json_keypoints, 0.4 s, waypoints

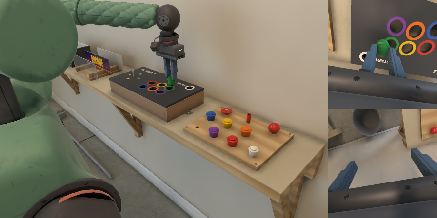R 657 -340 320, 0 0 -100, 0 100 0, 110. L 605 294 135, 0 0 -100, -7 100 0, 23. Camera 60 -426 491, 50 72 -49, 80 -60 -7
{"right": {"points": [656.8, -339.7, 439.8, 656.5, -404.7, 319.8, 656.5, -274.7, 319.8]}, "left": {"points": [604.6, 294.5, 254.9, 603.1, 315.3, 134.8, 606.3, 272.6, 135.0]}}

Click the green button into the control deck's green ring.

{"right": {"points": [656.8, -339.1, 439.9, 656.6, -404.2, 320.0, 656.6, -274.2, 319.8]}, "left": {"points": [611.5, 318.4, 253.9, 610.4, 335.7, 134.0, 613.0, 301.4, 133.9]}}
